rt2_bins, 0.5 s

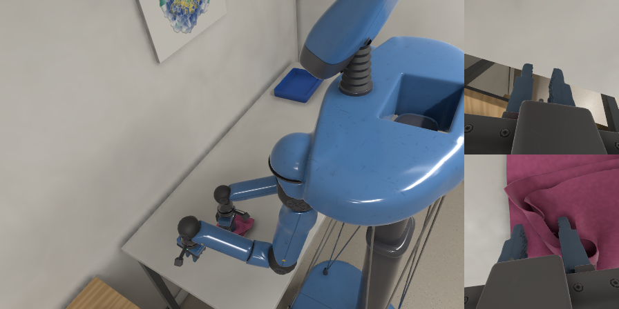R 462 134 827, -4 13 -99, 32 -94 -14, 40. L 480 335 936, 23 0 -97, -97 0 -23, 23. Base. Camera -194 735 2086, 50 -54 -68, -82 -55 -16

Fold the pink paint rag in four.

0 143 113 139 120 126 107 145 128 128 128 128 128 128 193 128 128 128
